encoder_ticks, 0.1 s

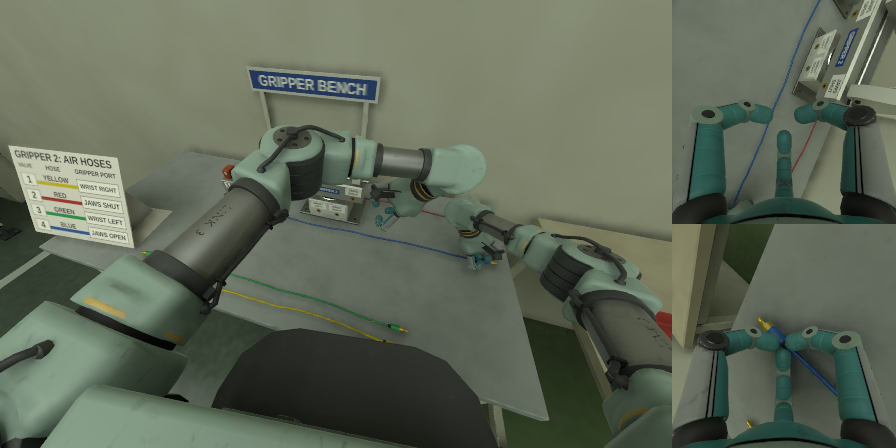R joints 69 29 -89 57 89 -115 -13, 588 -398 7, -6 -57 -82, 9 82 -57, 8, tips 0 -15 130, 10 5 133, -10 4 132. L joints 95 -10 -98 72 124 -138 5, 550 -38 211, 34 46 -82, 49 66 57, 27, tips 0 21 132, 19 -11 133, -19 -11 133. Torso joints 408. Base. Camera 106 10 623, 68 11 -73, 15 -99 0
2836,2377,1031,2697,3065,744,1903,8,0,-15,130,10,5,133,-10,4,132,3123,1934,937,2872,3459,476,2105,27,0,21,132,19,-11,133,-19,-11,133,408,0,0,2048

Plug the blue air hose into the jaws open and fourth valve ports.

2851,2391,1032,2729,3090,711,1926,0,0,-14,130,5,3,129,-5,3,129,3124,1935,937,2874,3460,476,2107,27,0,21,132,19,-11,133,-20,-11,133,408,0,0,2048
